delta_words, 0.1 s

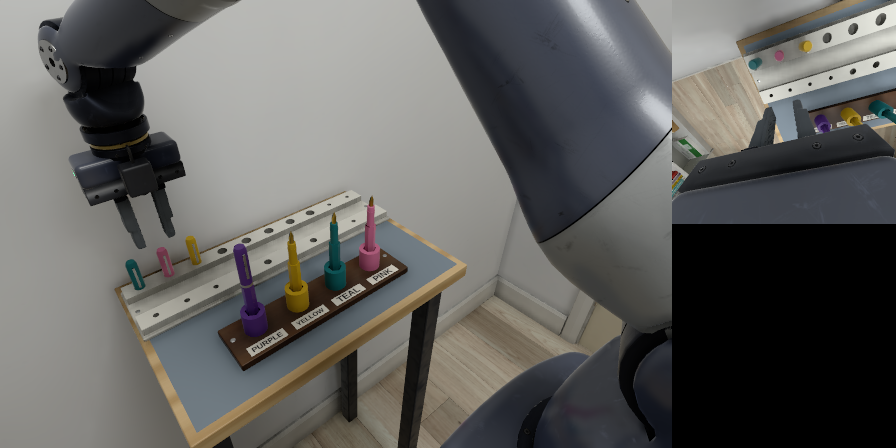R -251 312 441, 1 100 -1, 79 0 61, 28. Base. Camera 434, -2 57 82, 100 3 0

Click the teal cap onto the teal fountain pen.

R left 36 down 29 away 16 tipaway 0 B500500500
